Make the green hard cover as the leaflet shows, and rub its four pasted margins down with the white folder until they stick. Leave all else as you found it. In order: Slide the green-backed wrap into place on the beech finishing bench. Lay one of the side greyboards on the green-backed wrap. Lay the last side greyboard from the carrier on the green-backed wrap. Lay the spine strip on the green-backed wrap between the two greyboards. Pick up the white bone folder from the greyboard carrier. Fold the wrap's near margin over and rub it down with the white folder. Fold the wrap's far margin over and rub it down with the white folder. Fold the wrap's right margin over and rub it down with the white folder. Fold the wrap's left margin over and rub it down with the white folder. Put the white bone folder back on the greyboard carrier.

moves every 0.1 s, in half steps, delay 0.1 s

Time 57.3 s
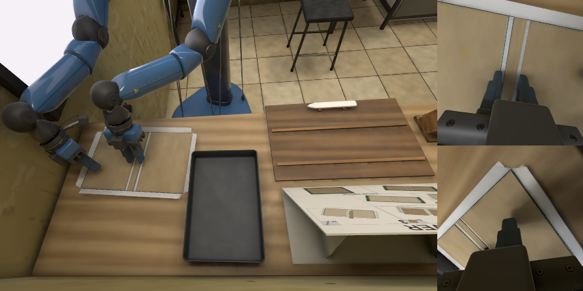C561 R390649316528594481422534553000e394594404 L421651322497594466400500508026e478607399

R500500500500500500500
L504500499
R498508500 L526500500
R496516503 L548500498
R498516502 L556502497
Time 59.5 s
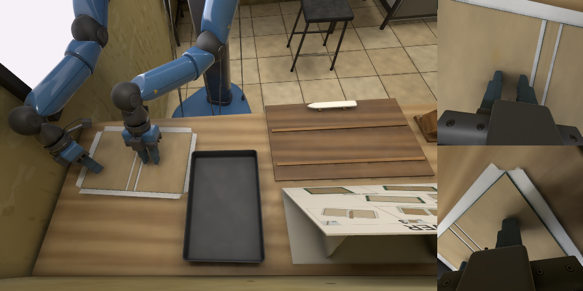C561 R390653316528594481422534553000e394593404 L433652322497594466400500508026e485611402

L508456499497506494500
L529438505496512486500
L557438513495518479500
L582456517494520475500
L599478523496522474500
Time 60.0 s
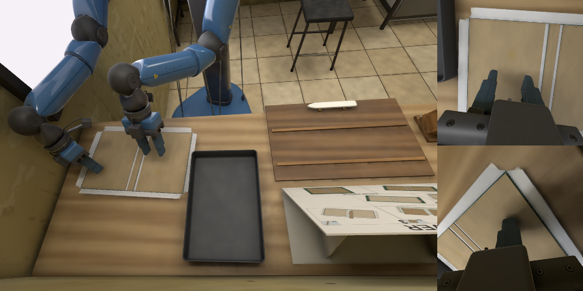C561 R390653316528594481422534553000e394593404 L442639324504592462403512519040e486612403

L607492525498522472500
L609500525499522470500
L608502527501522469500
L608500527503520471500
L606500528505518471500
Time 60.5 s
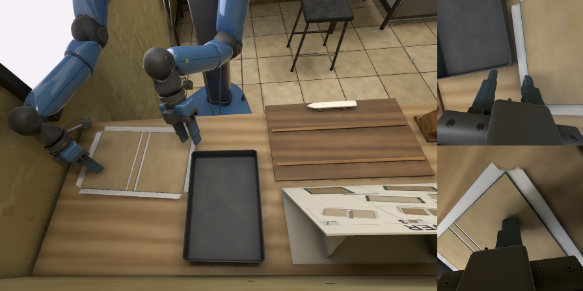C561 R390653316528594481422534553000e394593404 L474637332521589459417538540040e501620416

L606500528507520468500
L606500528509520468500
L605500526511518470500
L604500528513516470500
L604500528514516471500
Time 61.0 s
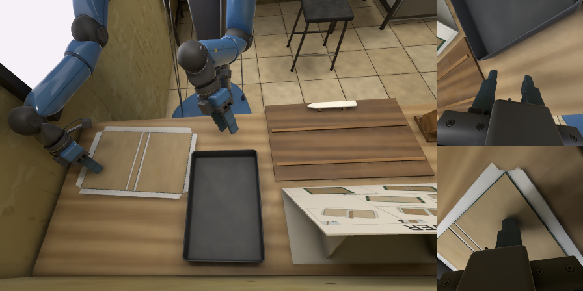C561 R390653316528594481422534553000e394593404 L500637339536585461436553556040e509623426

L604500528516516471500
L602500528518516471500
L599500527520516473500
L600500529522514474500
L600498529522514474500
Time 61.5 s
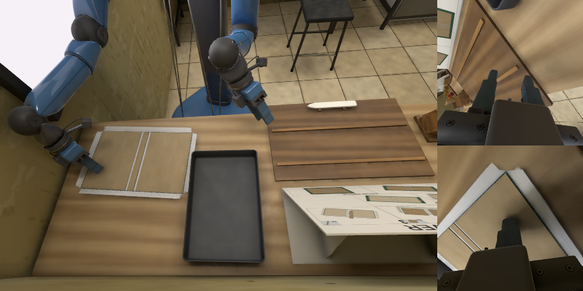C561 R390653316528594481422534553000e394593404 L528637347551580467461555573040e514624436

L598498529524514474500
L595498527525512476500
L595500527525512478500
L595500527527512479500
L594498528529510481500
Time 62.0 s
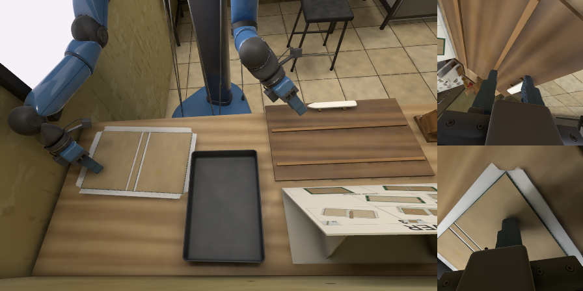C561 R390653316528594481422534553000e394593404 L555636355564574478482543589040e514623442

L594498528531510481500
L594500528532510483500
L592502528532510485500
L587506527532508487500
L581516526530508487500
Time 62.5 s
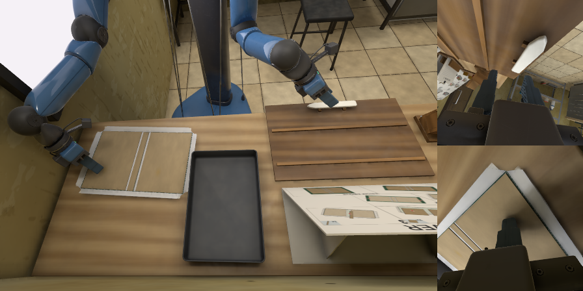C561 R390653316528594481422534553000e394593404 L581636363573568492495516599040e513624439

L568524522529506489500
L540516512517504493500
L512506502506502497500
hold
hold
